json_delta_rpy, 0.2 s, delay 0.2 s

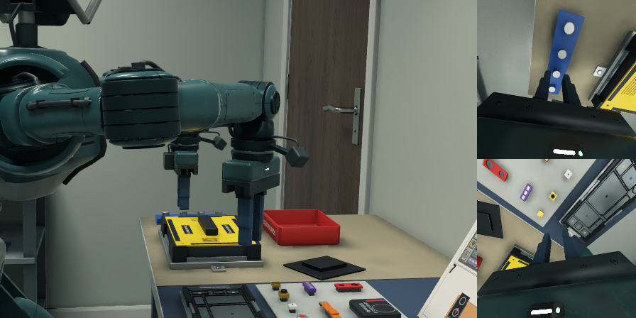R 387 -260 97, 0 -1 -100, -61 -79 1, 23. L 339 236 45, 0 1 -100, 2 -100 -1, 23. Base. Camera 160 -1318 371, 19 97 -14, 98 -19 3

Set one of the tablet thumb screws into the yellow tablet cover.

{"left": {"position": {"x": 0.5, "y": -0.6, "z": -4.9}, "rotation": {"roll": 0.5, "pitch": 0.0, "yaw": 0.0}}}
